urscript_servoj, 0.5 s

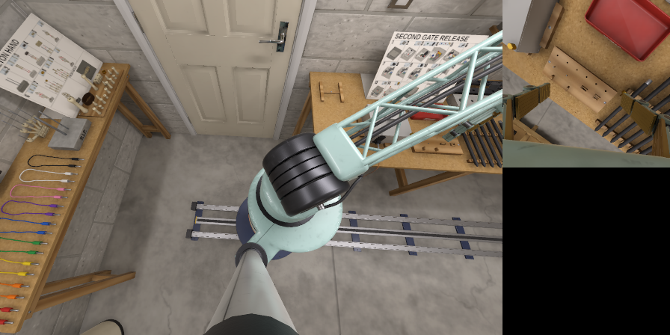R joints 112 61 73 -8 56 95, -339 -822 901, -5 21 -98, -36 -92 -17, 170. Torso joints 224. Base. Head -45 69. Camera 20 171 1627, 26 -26 -93, -71 -71 0
servoj([1.9476, 1.0662, 1.2758, -0.1467, 0.9805, 1.6534])
rq_move(8)
set_torso([0.224])
set_base([0.000, 0.000, 0.0000])
set_head([-0.7869, 1.1987])

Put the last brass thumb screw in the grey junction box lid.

servoj([1.8660, 1.0503, 1.2907, -0.4419, 1.0158, 1.3362])
set_base([0.000, 0.000, 0.0001])
